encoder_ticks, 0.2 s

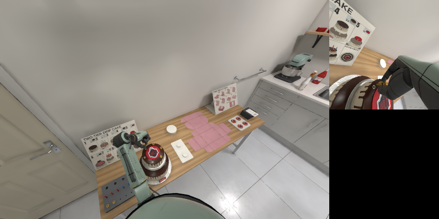R joints -44 14 103 -38 -97 26, 532 258 1056, 0 -34 -94, 100 -1 0, 3, tips 20 40 148, 21 71 150, 8 53 83, -13 49 73. Torso joints 829. Base. Head 13 42. Camera 112 19 1816, 72 17 -67, 22 -97 0
1546,2210,3215,1610,941,2344,3,20,40,148,21,71,150,8,53,83,-13,49,73,829,0,0,2048,2194,2526

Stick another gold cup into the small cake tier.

1539,2201,3221,1608,940,2351,0,20,44,148,21,68,149,8,53,83,-13,49,74,829,0,0,2048,2194,2527
